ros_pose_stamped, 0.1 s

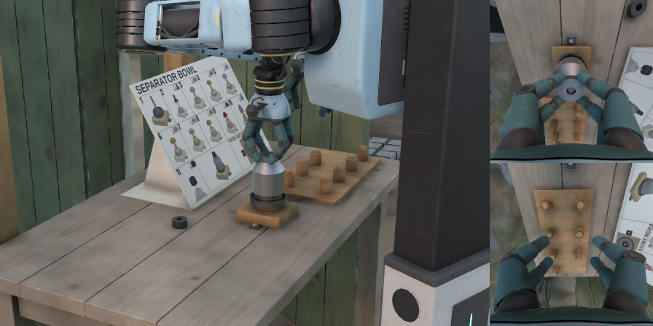R 432 -177 179, 0 0 -100, 91 41 0, 60, tips 19 -38 131, 19 38 131, -19 38 131, -19 -38 131. L 342 22 130, 0 0 -100, 91 41 0, 14, tips 19 14 131, 19 -16 130, -19 -16 130, -19 15 130. Base. Camera -805 993 640, 74 -59 -33, -62 -78 0
right_pose: {position: {x: 0.4318, y: -0.1770, z: 0.1791}, orientation: {x: -0.542, y: -0.840, z: 0.001, w: 0.001}}
right_gripper: {position: 0.0602}
right_thumb: {thumb_x: 0.0188, thumb_y: -0.0383, thumb_z: 0.1306}
right_index: {index_x: 0.0186, index_y: 0.0381, index_z: 0.1306}
right_middle: {middle_x: -0.0186, middle_y: 0.0380, middle_z: 0.1309}
right_ring: {ring_x: -0.0186, ring_y: -0.0376, ring_z: 0.1307}
left_pose: {position: {x: 0.3415, y: 0.0222, z: 0.1296}, orientation: {x: -0.543, y: -0.839, z: 0.000, w: 0.001}}
left_gripper: {position: 0.0141}
left_thumb: {thumb_x: 0.0191, thumb_y: 0.0145, thumb_z: 0.1306}
left_index: {index_x: 0.0186, index_y: -0.0158, index_z: 0.1305}
left_middle: {middle_x: -0.0186, middle_y: -0.0161, middle_z: 0.1304}
left_ring: {ring_x: -0.0186, ring_y: 0.0149, ring_z: 0.1302}
base: {forward: 0.0000, left: 0.0000, turn_left: 0.000}

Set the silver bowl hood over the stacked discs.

right_pose: {position: {x: 0.4316, y: -0.1771, z: 0.1792}, orientation: {x: -0.542, y: -0.840, z: 0.002, w: 0.001}}
right_gripper: {position: 0.0609}
right_thumb: {thumb_x: 0.0188, thumb_y: -0.0387, thumb_z: 0.1305}
right_index: {index_x: 0.0186, index_y: 0.0385, index_z: 0.1306}
right_middle: {middle_x: -0.0186, middle_y: 0.0380, middle_z: 0.1310}
right_ring: {ring_x: -0.0186, ring_y: -0.0384, ring_z: 0.1307}
left_pose: {position: {x: 0.3405, y: 0.0225, z: 0.1163}, orientation: {x: -0.543, y: -0.839, z: 0.000, w: 0.000}}
left_gripper: {position: 0.0000}
left_thumb: {thumb_x: 0.0181, thumb_y: -0.0005, thumb_z: 0.1245}
left_index: {index_x: 0.0206, index_y: 0.0062, index_z: 0.1195}
left_middle: {middle_x: -0.0166, middle_y: 0.0059, middle_z: 0.1194}
left_ring: {ring_x: -0.0166, ring_y: -0.0051, ring_z: 0.1212}
